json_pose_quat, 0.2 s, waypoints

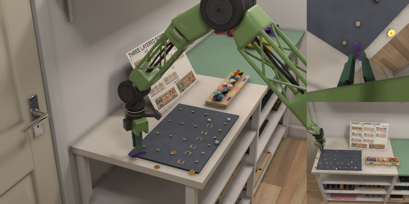R 823 304 31, 0 0 -100, -98 19 0, 18. Base. Camera -325 1056 910, 72 -52 -45, -60 -80 -3
{"arm": {"position": [0.823, 0.304, 0.031], "rotation": [0.001, -0.635, 0.773, 0.001], "gripper": 0.018}, "base": [0.000, 0.000, 0.000]}

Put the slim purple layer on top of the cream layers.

{"arm": {"position": [0.821, 0.305, 0.014], "rotation": [0.003, -0.635, 0.772, 0.000]}, "base": [0.000, -0.001, 0.000]}
